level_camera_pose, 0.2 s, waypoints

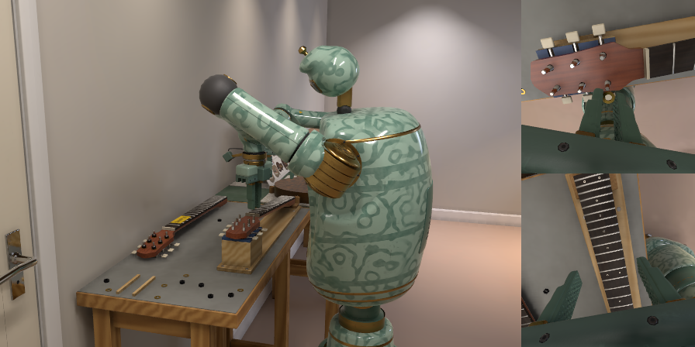R 76 444 1963, 0 100 0, 96 0 -27, 70. L -16 440 1557, 0 100 1, 62 0 79, 15. Base. Camera 606, 0 22 98, 100 -1 0
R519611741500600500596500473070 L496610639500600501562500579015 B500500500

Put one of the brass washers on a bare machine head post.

L496611639500600500562500579000
